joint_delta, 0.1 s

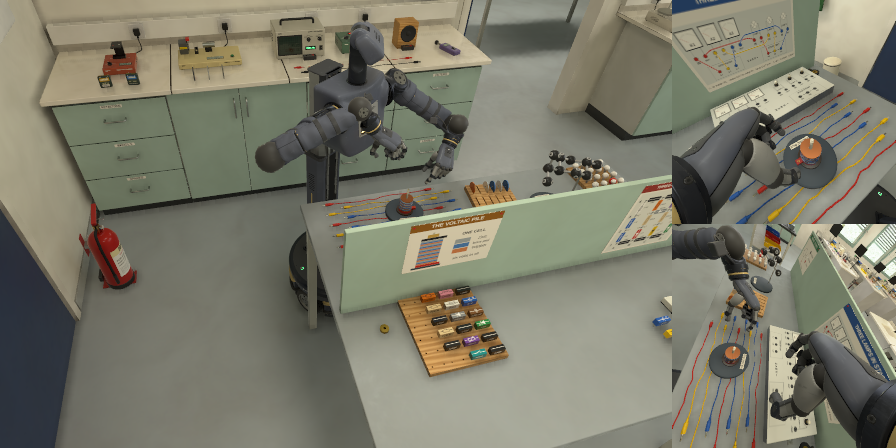R joints 133 76 -93 132 -67 76 -150, 359 -210 349, -6 9 -99, 84 54 0, 40, tips 15 9 116, 15 85 117, 7 43 74, -10 40 66, -22 39 60. L joints 53 30 -45 117 80 -80 29, 415 0 182, -38 -29 -88, -64 77 2, 38, tips 15 -10 124, 15 -83 125, 6 -43 74, -10 -40 66, -21 -39 59. Torso joints 711. Base. Camera 1008 -1283 1238, -45 56 -70, 76 65 3

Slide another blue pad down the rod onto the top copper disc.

R500500500500500500500501t500500500i500501501m500500500r500500500l500500500 L535542504505484466465501t500500500i500500500m500500500r500500499l500500500 B500500500
